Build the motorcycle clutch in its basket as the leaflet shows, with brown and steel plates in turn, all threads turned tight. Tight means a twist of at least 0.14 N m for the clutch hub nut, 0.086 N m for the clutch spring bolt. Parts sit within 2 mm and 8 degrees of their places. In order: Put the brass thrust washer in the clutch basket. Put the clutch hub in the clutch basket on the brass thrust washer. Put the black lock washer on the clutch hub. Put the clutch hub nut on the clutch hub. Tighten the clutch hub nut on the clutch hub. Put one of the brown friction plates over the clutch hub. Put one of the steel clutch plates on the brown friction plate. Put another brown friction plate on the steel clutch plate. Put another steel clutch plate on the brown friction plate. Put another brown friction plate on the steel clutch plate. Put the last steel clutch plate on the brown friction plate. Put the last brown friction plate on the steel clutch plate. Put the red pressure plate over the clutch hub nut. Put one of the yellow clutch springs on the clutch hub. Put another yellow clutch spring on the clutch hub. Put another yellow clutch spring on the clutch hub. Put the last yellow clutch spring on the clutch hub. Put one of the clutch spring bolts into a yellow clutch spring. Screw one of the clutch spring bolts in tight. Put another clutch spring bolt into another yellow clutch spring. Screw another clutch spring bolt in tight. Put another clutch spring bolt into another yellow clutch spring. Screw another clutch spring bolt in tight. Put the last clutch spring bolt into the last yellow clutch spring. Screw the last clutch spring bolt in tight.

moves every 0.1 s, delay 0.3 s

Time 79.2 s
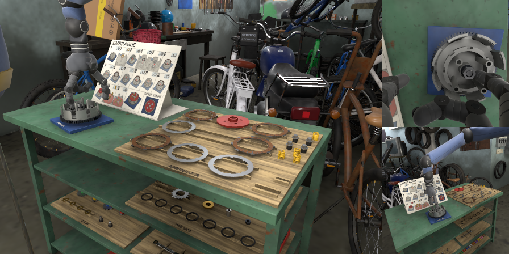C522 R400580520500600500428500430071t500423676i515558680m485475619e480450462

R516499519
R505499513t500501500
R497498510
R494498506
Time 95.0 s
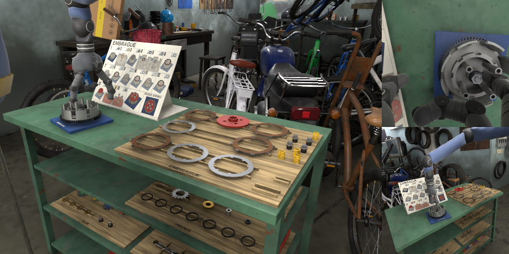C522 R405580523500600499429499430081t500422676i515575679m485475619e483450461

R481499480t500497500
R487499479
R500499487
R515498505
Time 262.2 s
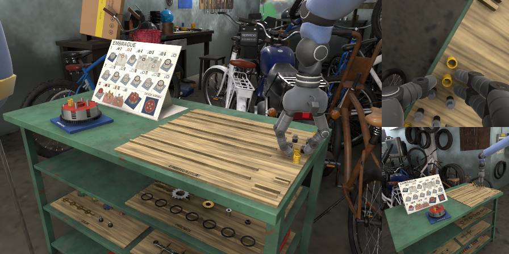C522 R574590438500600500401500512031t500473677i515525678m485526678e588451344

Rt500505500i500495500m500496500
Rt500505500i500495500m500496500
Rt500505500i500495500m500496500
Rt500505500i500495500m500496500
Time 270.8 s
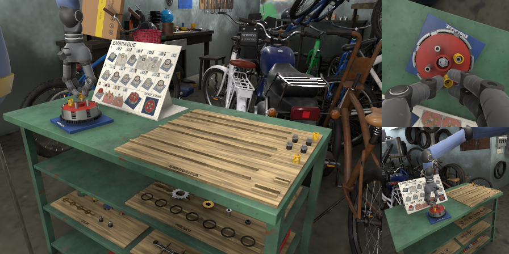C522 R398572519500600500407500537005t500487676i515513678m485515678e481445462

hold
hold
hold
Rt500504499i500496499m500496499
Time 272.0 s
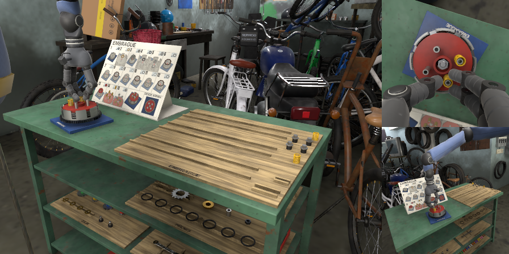C522 R398575518500600500407500537011t500484677i515515678m485518678e481448462

hold
hold
Rt500499500
hold
R499494499
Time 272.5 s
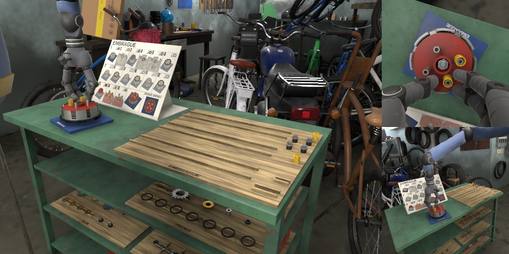C522 R398575518500600500407500537025t500476677i515523678m485523678e481448462

R499489499
R499484499e500491500
R498482499e499490500
R498483500e500490500
R499486499
hold
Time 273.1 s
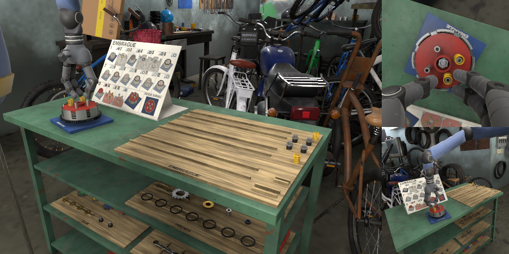C522 R398572518500600500407500537026t500475677i515523678m485523678e481445462

R499497499
hold
hold
hold
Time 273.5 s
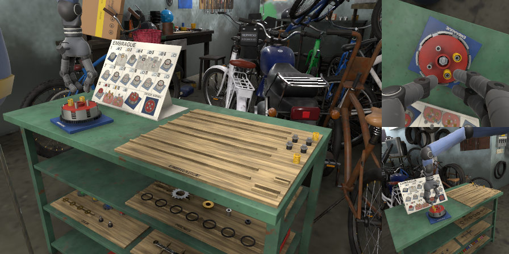C522 R398566518500600500407500537026t500475677i515523678m485523678e482441461

R509499494t500498500i500503500m500502501
R520500489
R532500483m500502500
R540501478e541499487
R548502474e547496483
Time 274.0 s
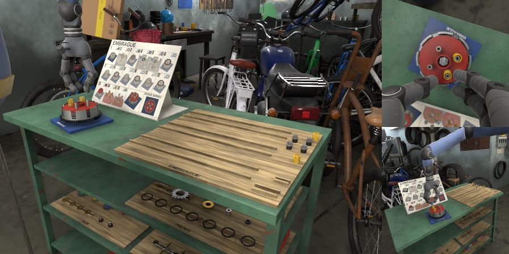C522 R399567518500600500407500537026t500475677i515524678m485524678e483441461

R553502471
R556502470
R557502470e555500472
R556503470e551498471
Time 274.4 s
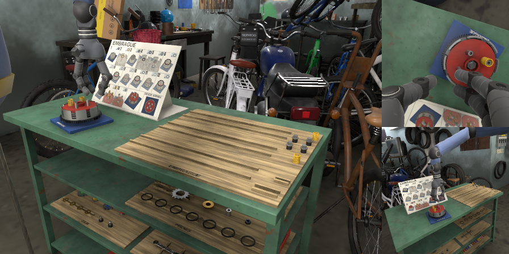C522 R416568509500600501407500537030t500473677i515526678m485525678e500440455

R556502470e550498468
R556502470e548499466
R557503470e546500464
R556501471e546499461
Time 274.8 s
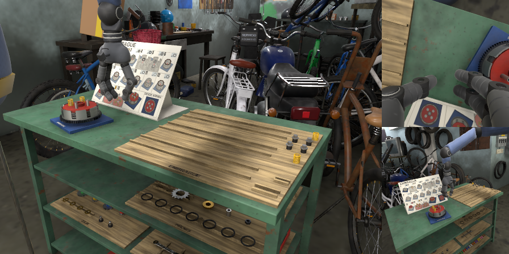C522 R440569497500600501407500537030t500473677i515526678m485525678e523439444

R556502470e544501459
R557502470e543500456
R557502470e541500454
R556502469e539501452
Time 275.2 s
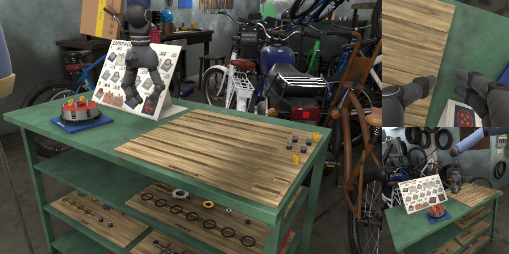C522 R464570485500600501407500537030t500473677i515526678m485526678e544438428

R556502470e536501451
R556503470e534502449
R557502470e532503447
R556501470e528502448
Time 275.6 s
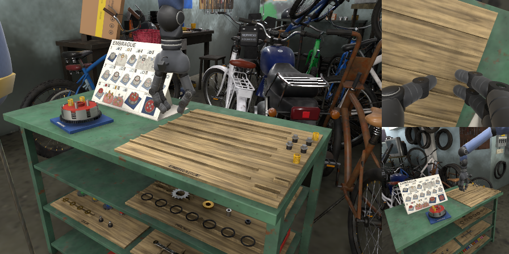C522 R488572472500600501407499537030t500473677i515526678m485526678e561437408

R556502470e525503448
R556503470e522505448
R557503470e520505447
R557504470e518510446
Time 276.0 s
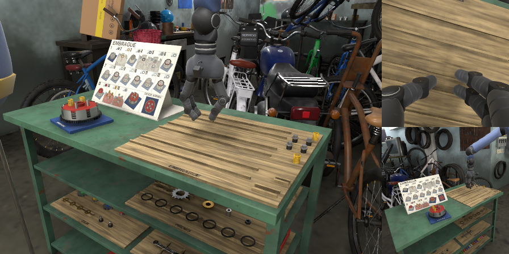C522 R512573460500600500407499537030t500473677i515526678m485526678e575438386

R556504470e516516445
R555505470e512517449
R554505471e509510454
R548506475
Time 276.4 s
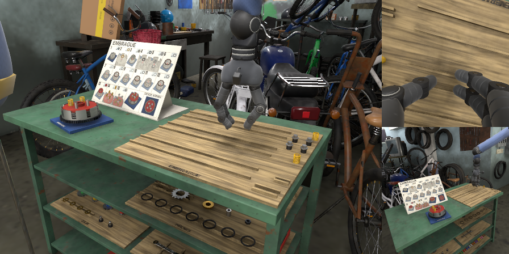C522 R536575447499600500407499537030t500473677i515526678m485526678e584440363

R542506478
R533507482
R526507485
R516507490
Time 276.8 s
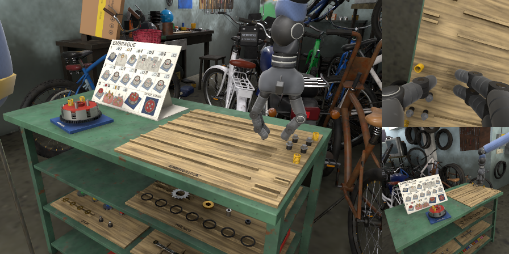C522 R559578436499600500407499537030t500473677i515526678m485526678e588444342

R510506494
R504503497
R500500499
hold
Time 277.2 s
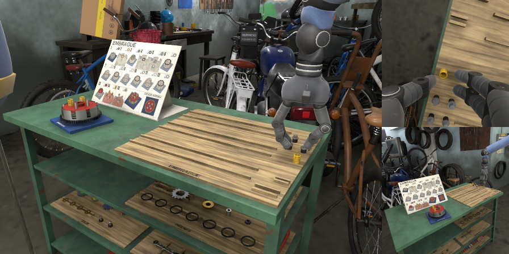C522 R571582430499600500407499537030t500473677i515526678m485526678e589447334

hold
hold
hold
hold
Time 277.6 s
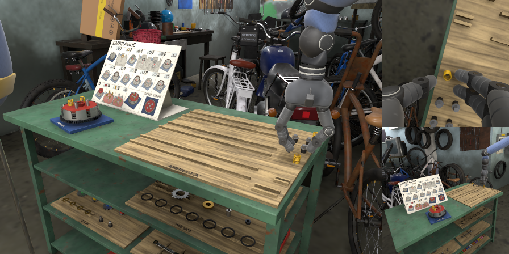C522 R572583429500600500407500537030t500473677i515526678m485526678e589447334

R498498500
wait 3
R499507499
R499515499
R499517499
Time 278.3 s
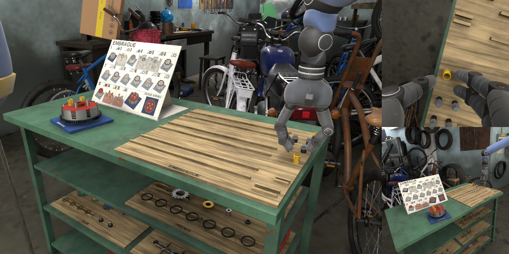C522 R572583429500600500407500537030t500473677i515526678m485526678e589447334

R499512499
R498505500
R498500499
hold
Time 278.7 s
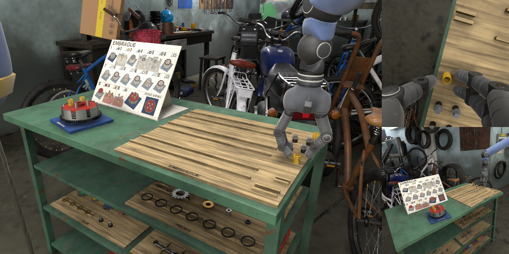C522 R572588429500600500407500537030t500473677i515526678m485526678e589449336

hold
Rt500505500i500495500m500496500
Rt500506500i500494500m500495500
Rt500506500i500494500m500495500
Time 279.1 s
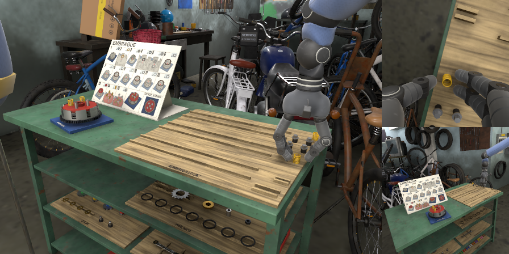C522 R572590429500600500407500537030t500473677i515526678m485526678e589449337

Rt500506500i500494500m500495500
Rt500506500i500494500m500495500
Rt500506500i500494500m500495500
Rt500506500i500494500m500495500
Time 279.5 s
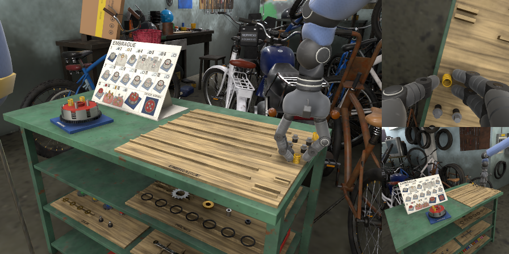C522 R572590429500600500407500537020t500479677i515521678m485521678e589449337

Rt500506500i500494500m500495500
Rt500501500i500494500m500499500
Rt500500499i500493499m500500499
Rt500506498i500496498m500496499
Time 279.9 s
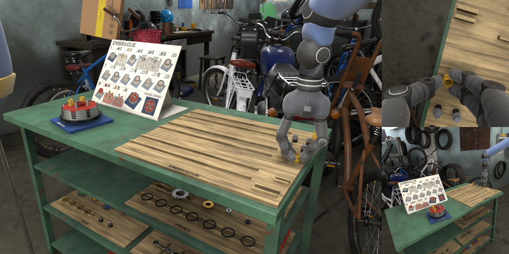C522 R572590429500600500407500537008t500485677i515515679m485516678e589449337

Rt500510496i500496497m500494498
Rt500509497m500495499
Ri500495498m500495498
hold
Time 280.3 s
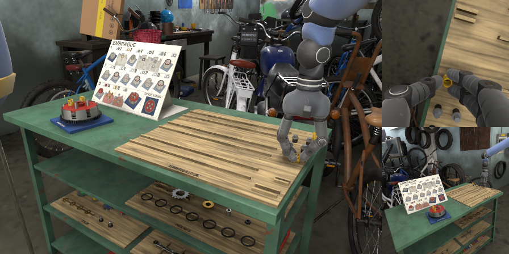C522 R572590429500600500407500537006t500485678i515511679m485515678e589449337

R499494499
R499489499
R499484500
R499481500i500494497m500494498
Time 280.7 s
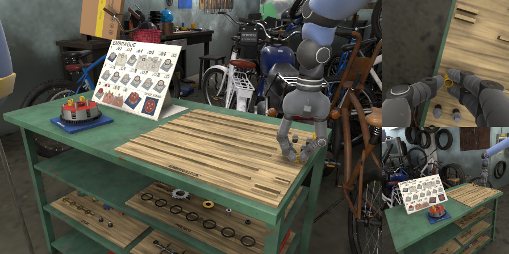C522 R572590429500600500407500537004t500487677i515513679m485515678e589449337

R499481500
R499485499
R498491499t500508497i500494498
hold
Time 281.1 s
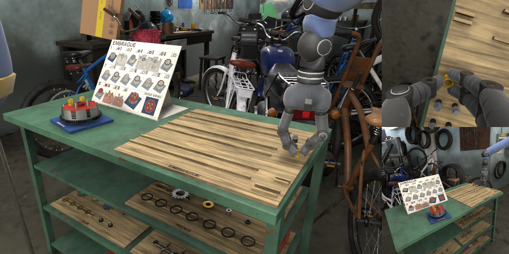C522 R572585429500600501407500537004t500487677i515513679m485515678e589448334

R499498500
hold
R498497500m500493498
R491491503
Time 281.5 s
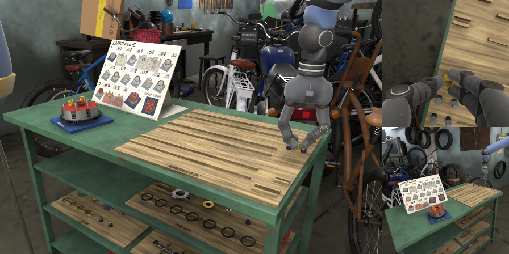C522 R572581429500600500407500537004t500487677i515513678m485515678e589447333

R481485507i500493498
R468483513499497500500m500493497
R457485517499494500500e497493529
R447488522500492500500e495494537
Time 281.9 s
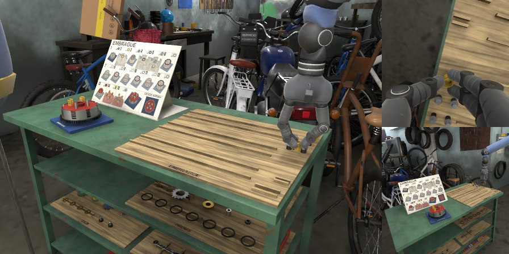C522 R571580430500600500407500537004t500487677i515513678m485515678e589447333

R440490525500491500500e493493545
R438492525500491500500
R437492526500491500500
R437495524500492501500e486497551
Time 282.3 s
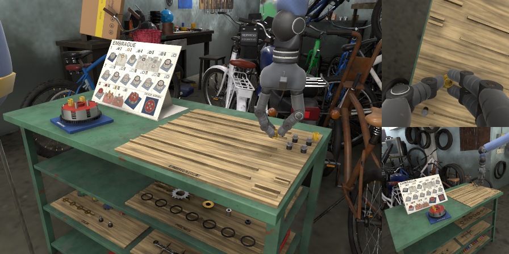C522 R554574437500600500405500531004t500487677i515512679m485514678e588444344

R437494526500491501500
R437494526500491500500
R437496525500491500500e478500554
R438497525500491501500e474500554
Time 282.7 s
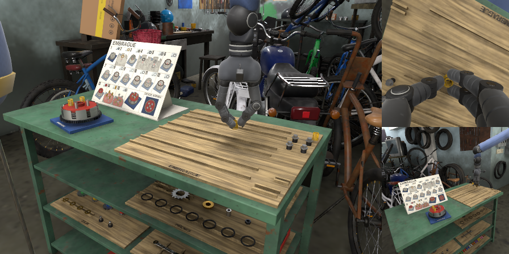C522 R529572448500600500402500518004t500487677i515512679m485514678e583442366

R438496526500491501500e471499554
R437496526500491500500e468501554
R437496525500491500500e466501552
R437497525500491501500e461502551
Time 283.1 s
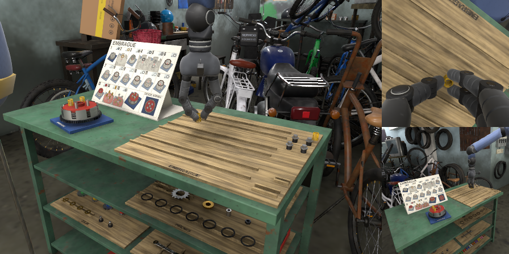C522 R503571459500600500400500505004t500487677i515512679m485514678e573441390

R437496526501491501500e461501547
R437497525501491500500e458504546
R437496525500491500500e455502545
R437497526500492500500e452504543
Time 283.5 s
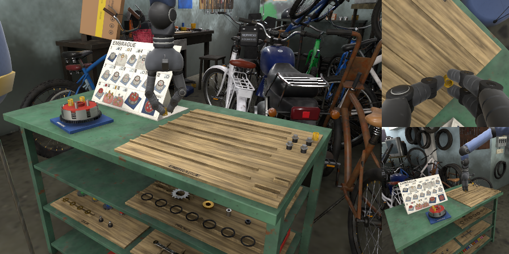C522 R477570470500600499400500492004t500487677i515512679m485514678e557441414

R437497526501492500500e450503540
R438497525501491500500e449502537
R438496525501491501500e449503533
R438498525500491501500e447504531
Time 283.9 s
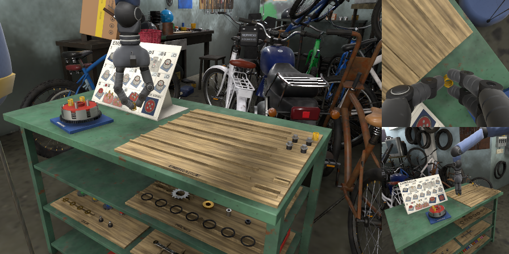C522 R451569481500600499402500480004t500487677i515512679m485514678e537441434

R439498524500492500500e445504529
R444497523501493500500e450502524
R451500519e457505519
R461500516501498500500
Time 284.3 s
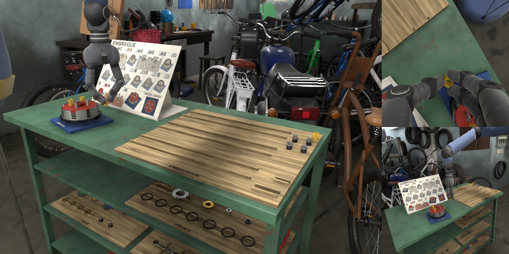C522 R425569492500600499406500467004t500487677i515512679m485514678e515442449

R468500513
R477502508
R485500505
R493500502
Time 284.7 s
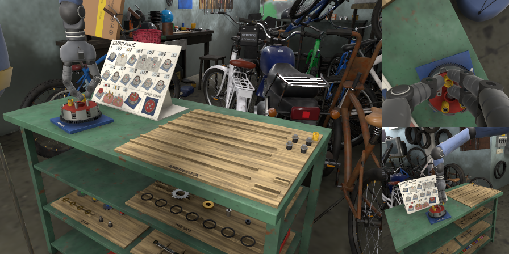C522 R405568501500600499408500461004t500487677i515512679m485514678e495442458

R497500500501500501500
hold
hold
R499499500
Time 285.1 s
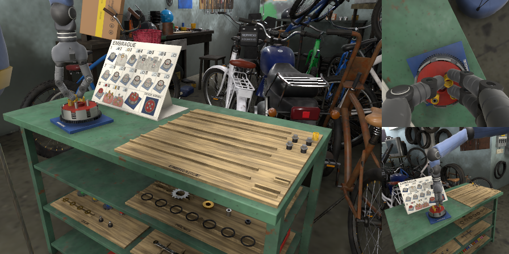C522 R398569504501600499408500461004t500487677i515512679m485514678e488444460

R500500501
R500501500
R499501499
R499501499
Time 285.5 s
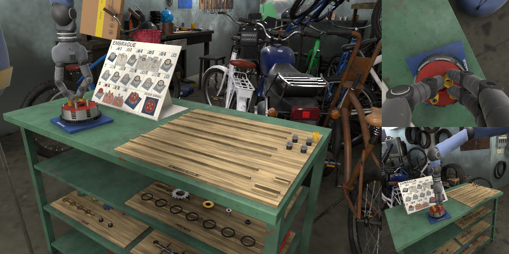C522 R398569504500600500408500461004t500487677i515512679m485514678e489444460

R499501500
R499501500
R498502499
hold
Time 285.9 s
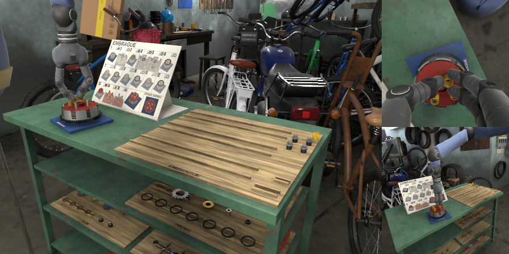C522 R398570504500600500408500461004t500487677i515512679m485514678e489445460

hold
hold
hold
hold
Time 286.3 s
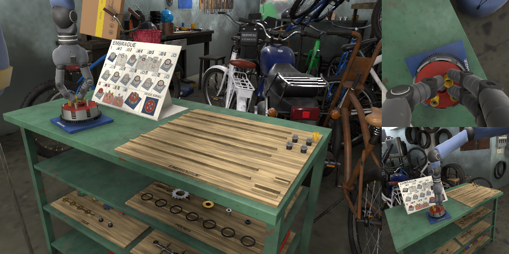C522 R398571504500600500408500461004t500487677i515512679m485514678e489446460

hold
R500499499
hold
Ri500493497
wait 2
R498504499
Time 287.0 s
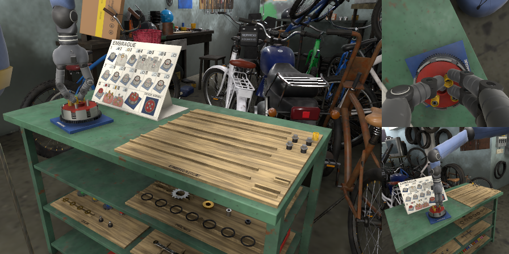C522 R398571504500600500408500461004t500487677i515512679m485514678e489446460

R498509499
R499511499
R499508499
R499504499
